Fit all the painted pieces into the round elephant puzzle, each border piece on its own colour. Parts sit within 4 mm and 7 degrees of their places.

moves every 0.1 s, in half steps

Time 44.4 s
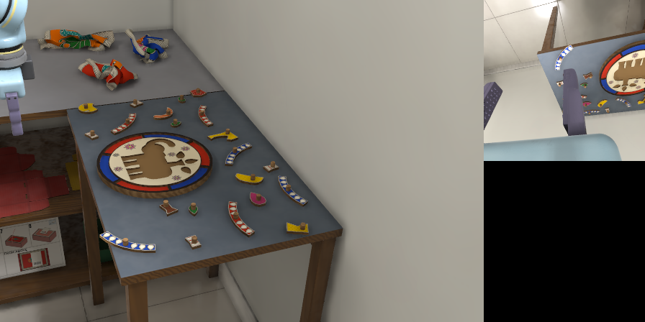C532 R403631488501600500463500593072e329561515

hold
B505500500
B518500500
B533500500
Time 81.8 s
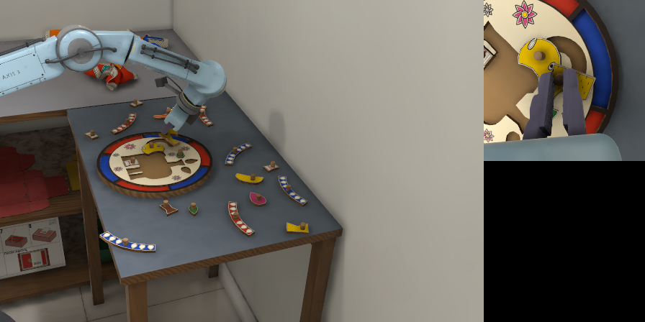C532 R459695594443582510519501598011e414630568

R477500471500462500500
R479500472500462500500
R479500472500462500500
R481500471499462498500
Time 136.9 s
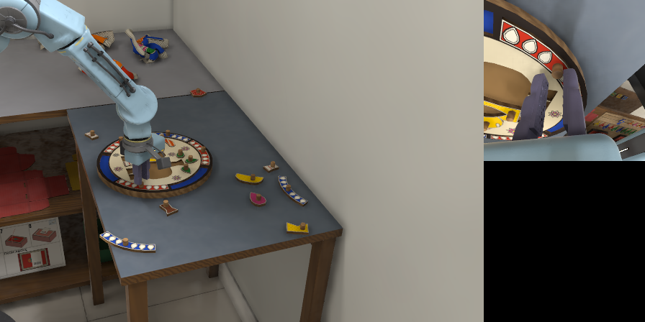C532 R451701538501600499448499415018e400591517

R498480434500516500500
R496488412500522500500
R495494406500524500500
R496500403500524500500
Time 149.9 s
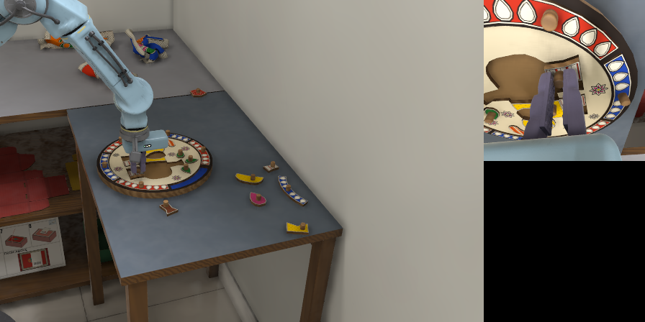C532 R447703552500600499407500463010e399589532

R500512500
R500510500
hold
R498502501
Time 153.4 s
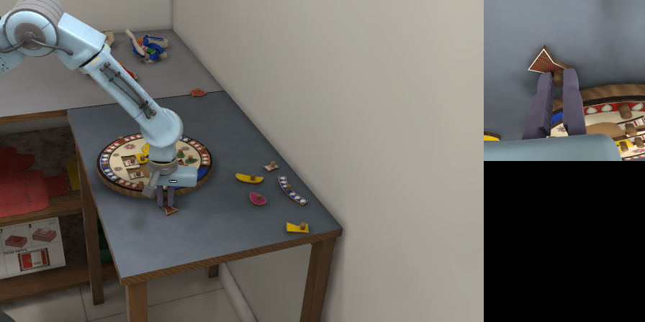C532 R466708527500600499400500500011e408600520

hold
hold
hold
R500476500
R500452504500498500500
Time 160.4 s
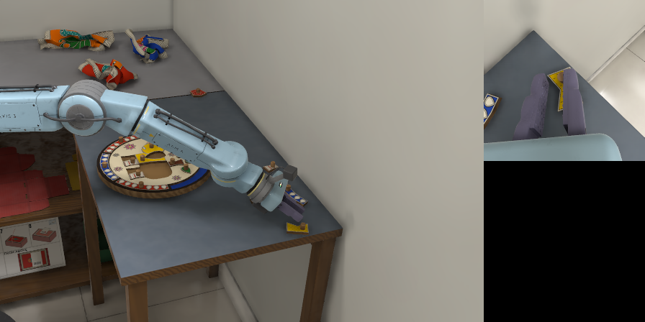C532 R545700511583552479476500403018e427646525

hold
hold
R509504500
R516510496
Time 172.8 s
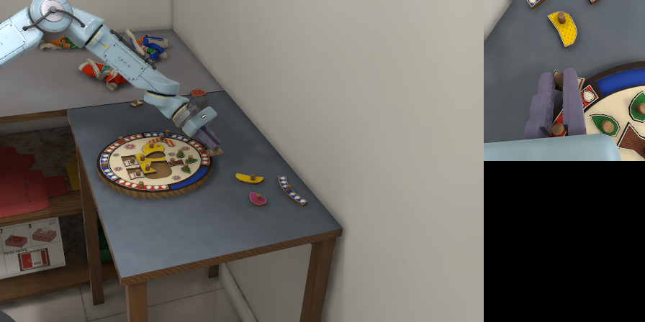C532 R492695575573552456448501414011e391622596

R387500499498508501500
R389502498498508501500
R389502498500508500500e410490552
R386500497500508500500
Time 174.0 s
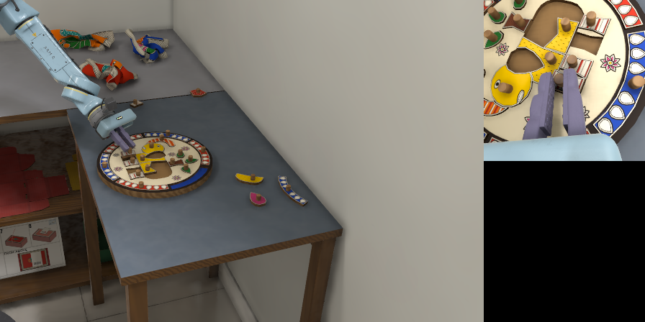C532 R439699574568552448439501421011e345620619

hold
hold
R500500500
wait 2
R500502500
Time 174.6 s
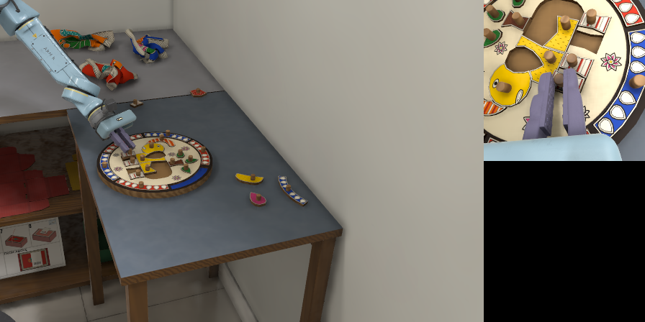C532 R439700574568552448439501421011e345621619

R500506500
R500510500
R500512500
R500510500
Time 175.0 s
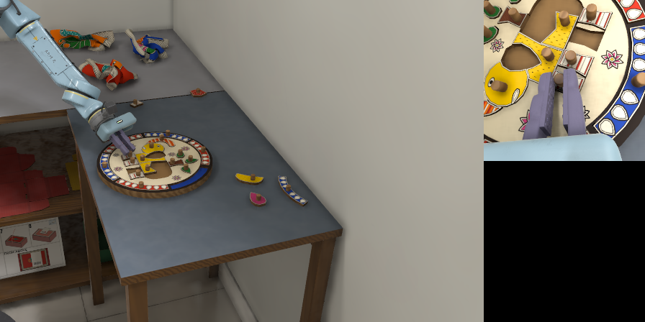C532 R439702574568552448439501421011e346623620

R500506500
hold
hold
R500500500500500500510
R500500500500500500507
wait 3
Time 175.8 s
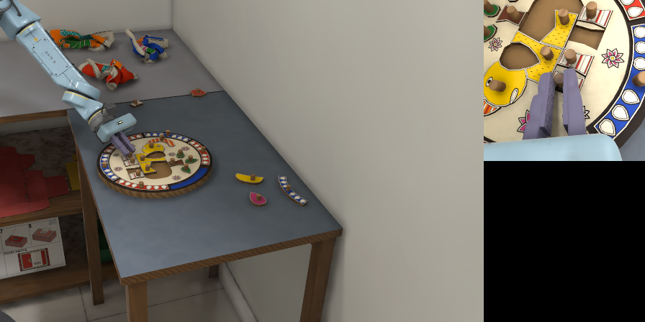C532 R439702574568552448439501421011e346624620

hold
hold
hold
R500484500
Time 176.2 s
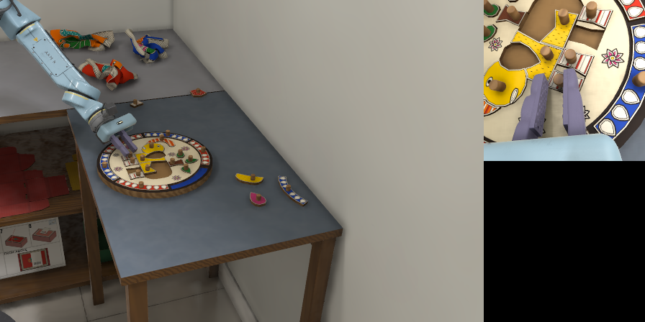C532 R439702574568552448439500421018e346624620

R502470508501498502500
R514472540501486502500
R528484578501474502500
R536494598501468502500
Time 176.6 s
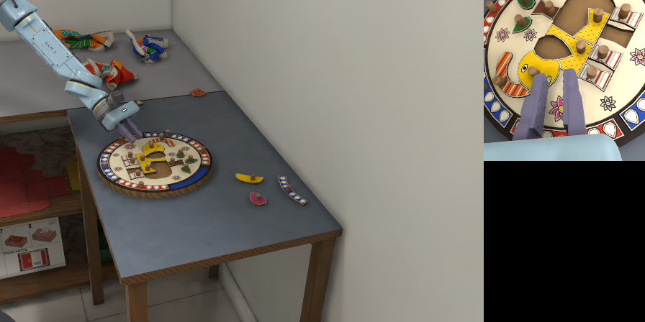C532 R443697585573553457450500414018e344618618

R538498602501466502500
R537500605501464502500
R539500608501462502500
R539500604501464502500
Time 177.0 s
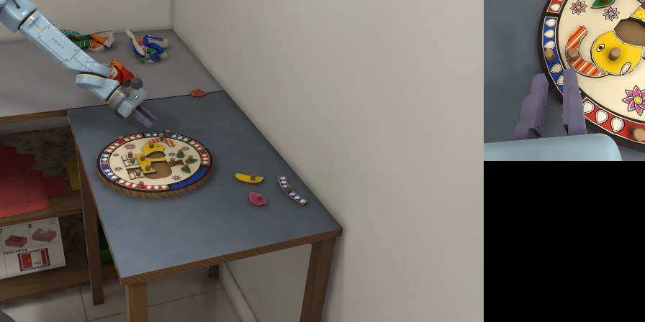C532 R451697607581554478474500403018e343621620

R540502605502464504500
R538502606502464504500
R539502604501464502500
R537502605501464502500
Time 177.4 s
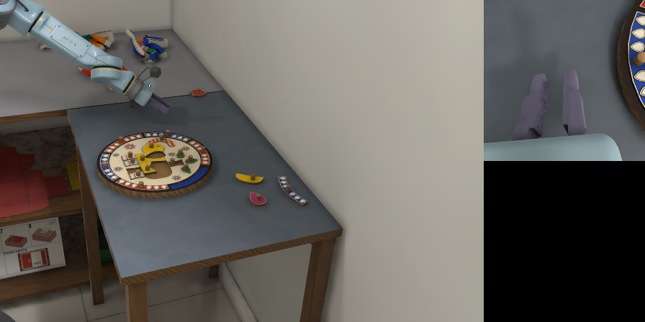C532 R460697630583555500501500400018e347626620

R539500604499464503500
R539500604499466503500
R538502602502466504500
R535502596502466504500
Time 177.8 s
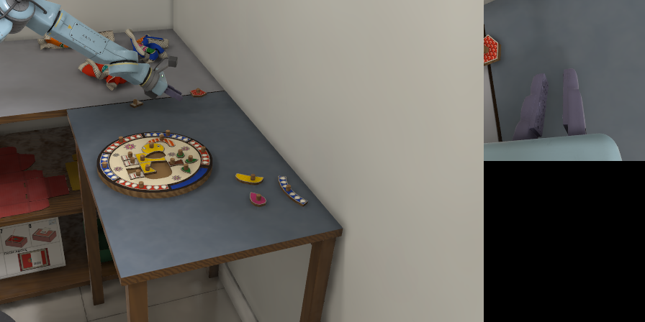C532 R467697652579557521526499403018e360626617

R531500592499468503500e595492452
R531496583501474502500e596500447
R529496579501474502500e596518451
R530498572501476502500e582532454
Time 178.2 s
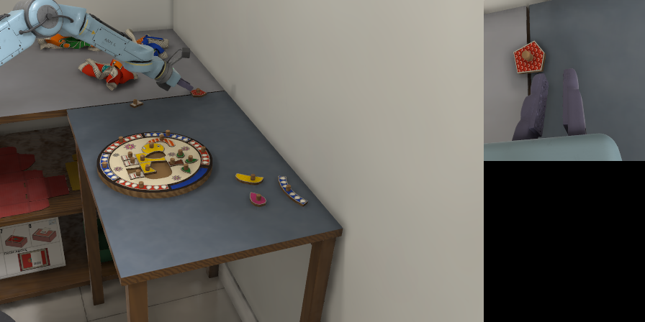C532 R474697670573558535544499410018e380627607

R524502566501476502500e572548461
R523504564501478502500
R522510552500482500500
R517518538500486500500
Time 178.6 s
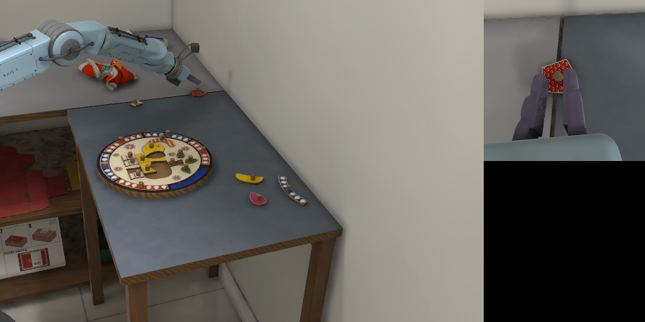C532 R478699682567559545557499418018e394640600

R513522525501490502500
R507514510
R502506504
R498502501
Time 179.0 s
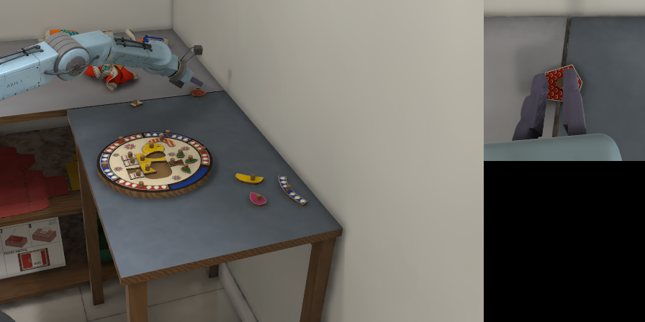C532 R479701685565559548559499420018e396649599

hold
hold
R500514500
R500528500
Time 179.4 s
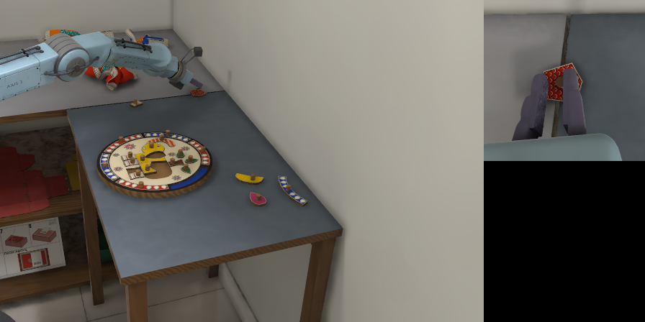C532 R479703684565559548559500420018e396650599

R500528500
R500512500
R500506500
hold
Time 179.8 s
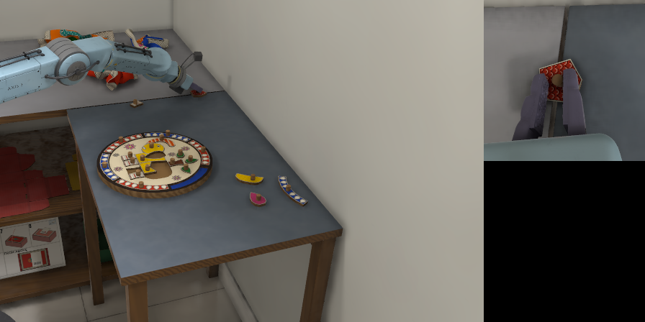C532 R479706685565559548559500420018e396653600

hold
R500498500500500500482
hold
hold
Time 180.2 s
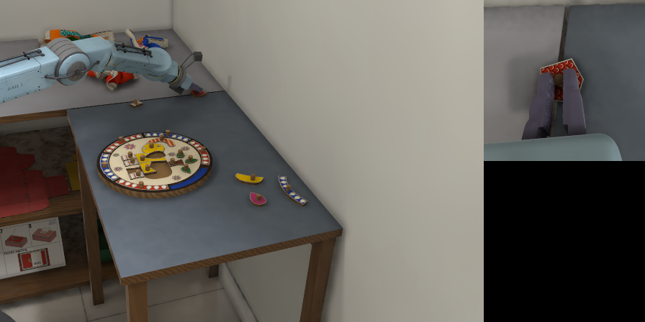C532 R479706685565559548559500420011e396653600

hold
hold
hold
R500476500
R500454496500502500500
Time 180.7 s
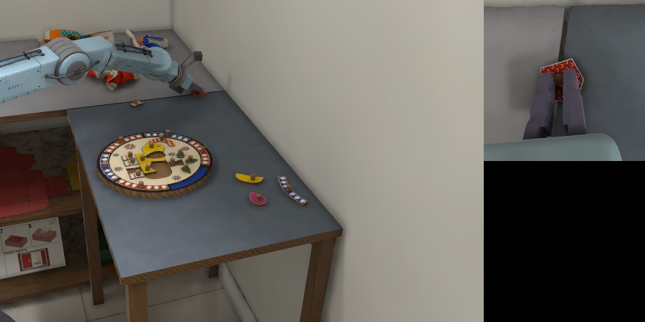C532 R479704685565559548559499420010e396651600

R495452476500510500500
R492460453500520500500
R487472435500528500500
R487486421498534501500
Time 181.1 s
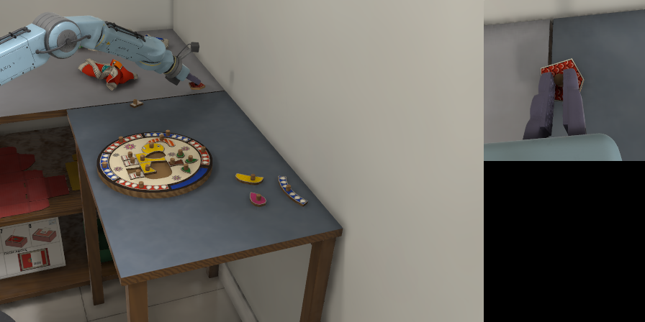C532 R478695675571559539548500412010e390633601

R486498415498536501500
R485500409500538500500
R485500409500538500500
R484502412498538501500
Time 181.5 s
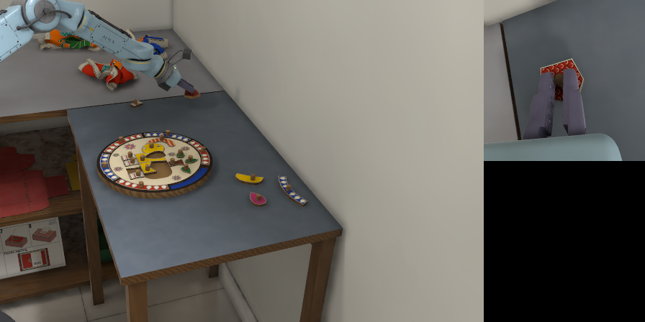C532 R475695657578559519524501403010e378623606

R484502412498540501500
R484502416500538500500
R484504416500536500500
R485502413498538501500
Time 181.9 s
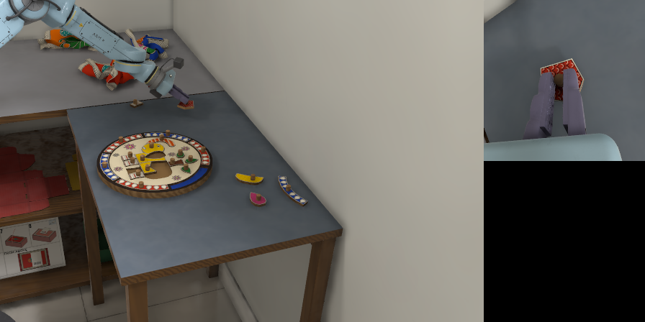C532 R472695638580559497495501400010e372618607

R484502412498538501500
R484502414498538501500
R483502417498536501500
R484502416500536500500
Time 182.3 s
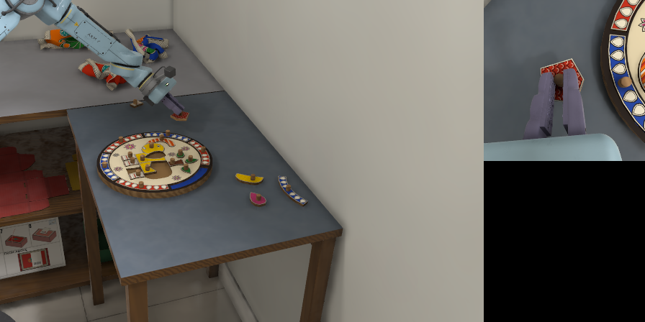C532 R468695619576560475468501405010e370614606

R485502413500538500500
R485502413498538501500
R484500416498536501500
R484500416500536500500
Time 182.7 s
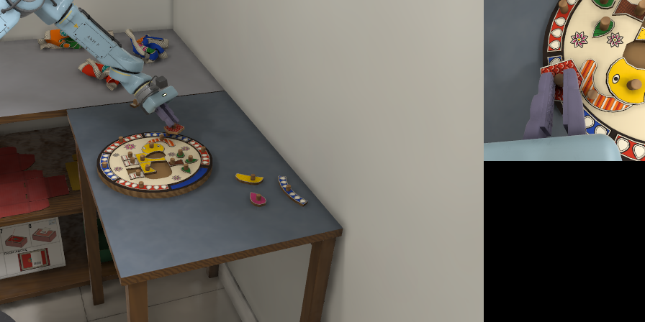C532 R465695600566560455443501418010e372612604

R484500416500538500500
R485500413500538500500
R485500418500536500500
R487500417500536500500
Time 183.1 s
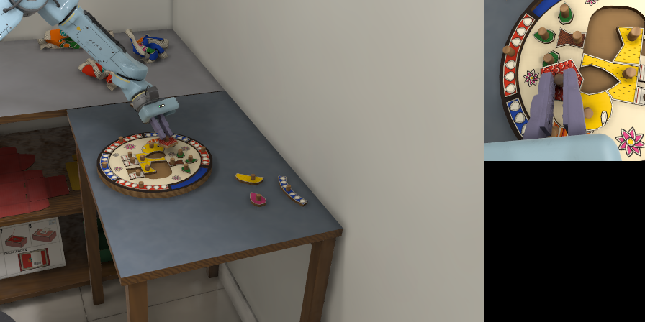C532 R462695581551560438422501437010e376610600

R487502426498532501500
R488506432498528501500
R491514451500522500500
R494524470500514500500
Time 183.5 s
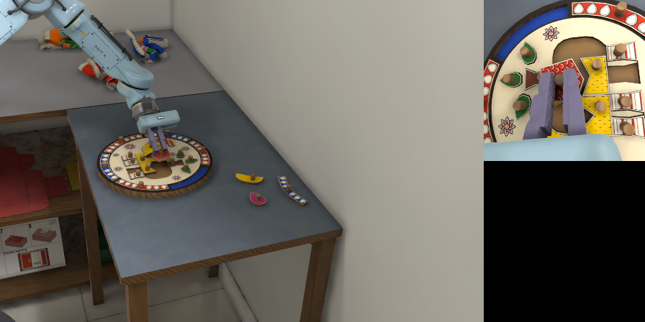C532 R459697567537560429411501455010e381611597

R497524486
R499514494500502500500
R500504500
hold
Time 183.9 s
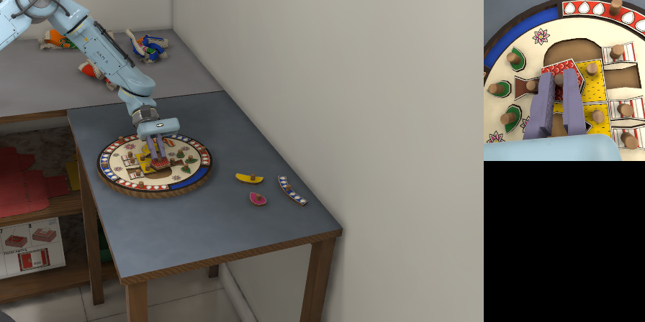C532 R459700565535560428410501457010e383613597

hold
R500500500
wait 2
R500504500
R500506500
R500510500
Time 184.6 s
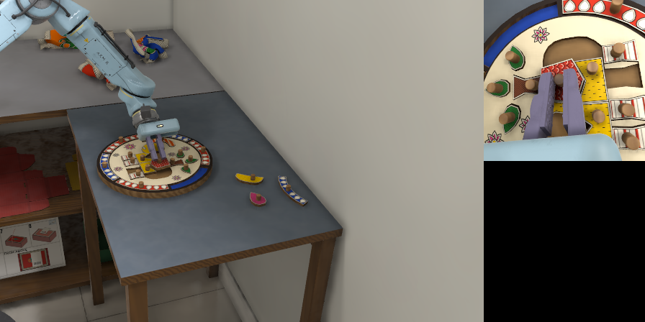C532 R459701565535560428410501457010e383614597

R500512500
R500512500
hold
R500502500
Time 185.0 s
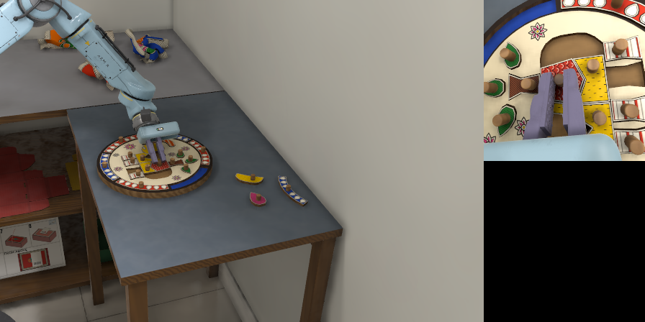C532 R459703565535560428410501457010e383615598

hold
hold
R499500498500500500510
R499500498500500500508
R500500500
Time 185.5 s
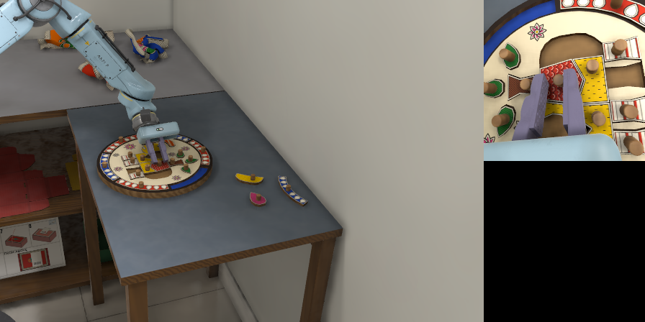C532 R459703565535560428410501457018e383615598

hold
hold
hold
R499482503
R495466512503502501500
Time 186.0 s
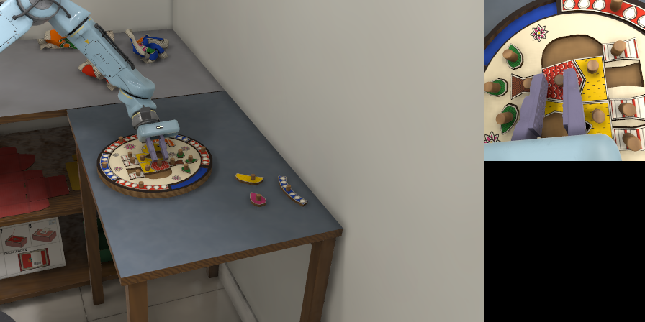C532 R459700565535560428410501457018e383614598

R482470545512508505500
R473484581521516510500
R469494603528520511500
R466498607530520510500
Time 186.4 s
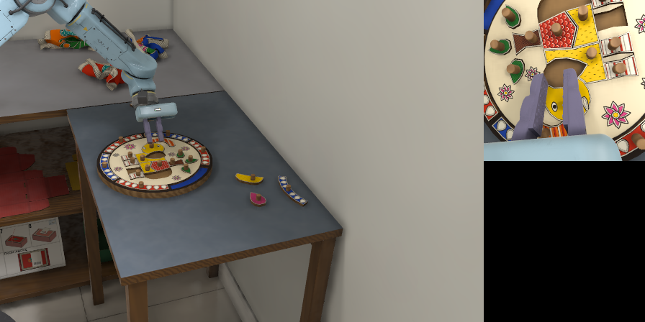C532 R453697583523573436405501468018e381609595

R464500610530520510500
R466502609530520510500
R465502612530520507500
R464502610532520506500
